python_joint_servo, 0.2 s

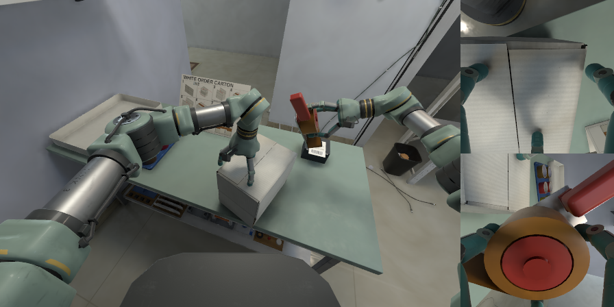R joints 74 47 -70 50 -66 84 113, 658 -291 319, 31 84 -45, 69 13 71, 99, tips 0 -57 146, 49 29 147, -50 29 147. L joints 82 3 -85 77 -140 117 114, 520 -40 219, 1 6 -100, 16 98 7, 130, tips 0 73 147, 63 -37 147, -63 -36 147. Torso joints 474. Base. Head 0 46. Camera 107 -3 711, 69 0 -72, 0 -100 0
right.servo_j([1.300, 0.823, -1.223, 0.881, -1.146, 1.460, 1.966])
right.gripper.move(0.099)
right.move_thumb(0.000, -0.057, 0.146)
right.move_index(0.049, 0.029, 0.147)
right.move_middle(-0.050, 0.029, 0.147)
left.servo_j([1.432, 0.050, -1.489, 1.339, -2.446, 2.050, 1.995])
left.gripper.move(0.130)
left.move_thumb(0.000, 0.073, 0.147)
left.move_index(0.063, -0.037, 0.147)
left.move_middle(-0.063, -0.036, 0.147)
torso.move(0.474)
base.move(0.000, 0.000, 0.000)
head.move(-0.001, 0.800)

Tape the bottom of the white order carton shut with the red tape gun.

right.servo_j([1.160, 0.804, -1.057, 0.938, -0.938, 1.203, 2.177])
right.gripper.move(0.084)
right.move_thumb(0.000, -0.021, 0.139)
right.move_index(0.003, 0.001, 0.132)
right.move_middle(-0.003, 0.002, 0.132)
left.servo_j([1.427, 0.043, -1.509, 1.337, -2.462, 2.049, 2.004])
left.gripper.move(0.131)
left.move_index(0.065, -0.037, 0.147)
left.move_middle(-0.064, -0.035, 0.146)
head.move(0.002, 0.800)
